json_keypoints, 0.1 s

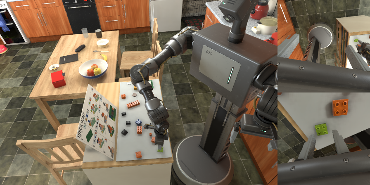R 466 -25 65, 0 0 -100, -72 -69 0, 41. L 351 341 461, 0 0 -100, 64 -77 0, 110. Base. Camera 831 449 1078, -34 -63 -69, -84 54 -8
{"right": {"points": [466.1, -24.2, 185.0, 488.0, -3.4, 64.9, 443.4, -45.8, 65.2]}, "left": {"points": [351.0, 340.8, 581.2, 392.1, 290.4, 461.2, 309.2, 390.6, 461.3]}, "base": [0.0, 0.0, 0.000]}

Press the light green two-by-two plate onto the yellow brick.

{"right": {"points": [467.4, -18.6, 175.5, 490.0, 3.3, 55.7, 445.3, -38.9, 55.3]}, "left": {"points": [351.1, 339.8, 581.7, 392.1, 289.4, 461.6, 309.3, 389.6, 461.7]}}
